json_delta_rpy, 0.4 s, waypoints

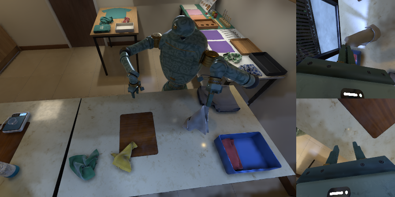R 564 -135 148, 0 0 -100, 100 9 0, 44. L 514 376 362, 60 22 -77, -72 -27 -64, 4. Base. Camera 1066 347 981, -50 -35 -79, -57 82 -1

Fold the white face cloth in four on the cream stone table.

{"right": {"position": {"x": -0.3, "y": 0.1, "z": 0.2}, "rotation": {"roll": 0.0, "pitch": -0.1, "yaw": 0.0}}, "left": {"position": {"x": 18.2, "y": -12.2, "z": 0.6}, "rotation": {"roll": 0.2, "pitch": -0.4, "yaw": -3.4}, "grip": 0.02}, "base": {"forward": 0.9, "left": -13.0, "turn_left": 2.7}}
